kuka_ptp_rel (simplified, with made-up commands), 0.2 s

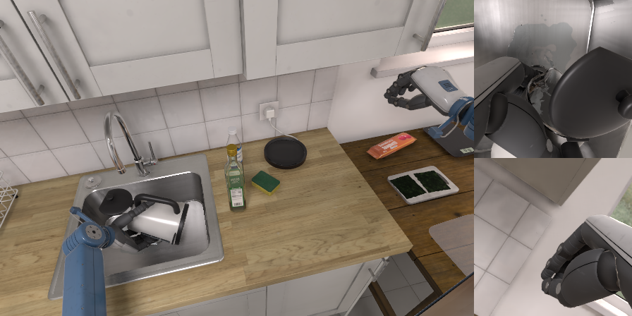R joints -46 64 32 130 -15 -34 86, 635 -557 307, 73 -10 -68, 66 -14 73, 0, tips 21 58 176, 30 74 178, 6 72 177, -18 74 173, -39 77 155. L joints 26 26 -17 68 63 -62 107, 863 275 -27, 47 -85 -23, -6 -30 95, 119, tips 16 -2 178, 30 -139 178, 6 -144 178, -17 -145 172, -40 -136 151. Torso joints 545. Camera 178 194 805, 66 -28 -70, -46 -89 -7

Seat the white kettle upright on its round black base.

L: GRIP(103.6)
